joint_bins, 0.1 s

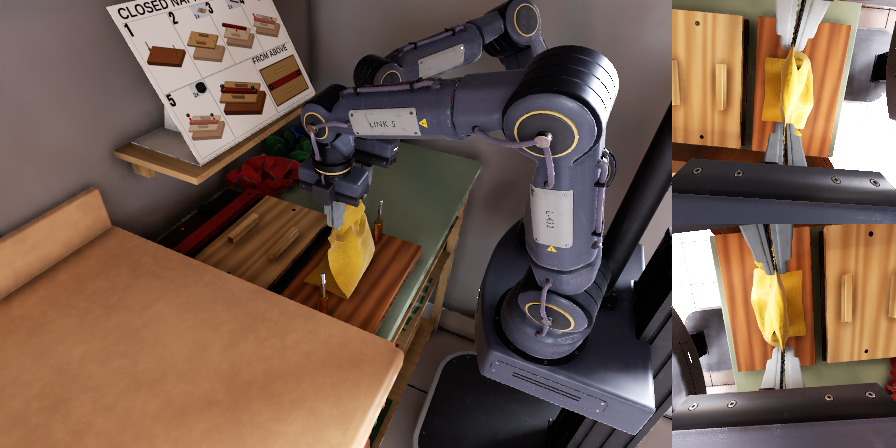R joints -26 44 26 76 -28 73 -33, 448 104 186, 3 16 -99, 100 -2 3, 3. L joints -8 15 -3 95 -12 70 -82, 450 212 186, 3 -15 -99, -100 1 -3, 2. Torso joints 438. Base. Camera 161 797 680, 35 -71 -61, -89 -45 1

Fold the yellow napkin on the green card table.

126 126 128 123 125 131 126 12 126 126 129 121 126 131 129 11 128 128 128 128
